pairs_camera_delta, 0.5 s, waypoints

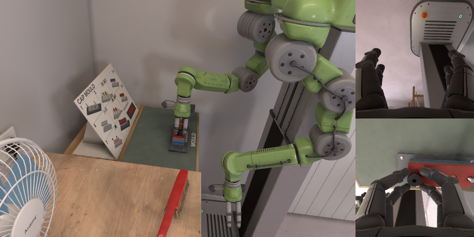R 9 53 1105, -10 84 53, 1 -53 85, 18, tips 18 -17 147, 18 17 146, -18 17 146, -18 -17 147. L 220 372 1004, 8 85 52, 5 -52 85, 126, tips 18 74 147, 18 -74 147, -18 -74 147, -18 74 147. Base. Camera 1520, 10 -84 -53

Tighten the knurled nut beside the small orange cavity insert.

R: position x=+0 y=+1 z=+1 rotation rx=+5.0 ry=-42.4 rz=-26.8 grip=-1 thumb thumb_x=+0 thumb_y=-1 thumb_z=+0 index index_x=+0 index_y=+0 index_z=+0 middle middle_x=+0 middle_y=+0 middle_z=+0 ring ring_x=+0 ring_y=+0 ring_z=+0 | L: position x=+0 y=+1 z=+0 | base forward=+0 left=+0 turn_left=+0.0
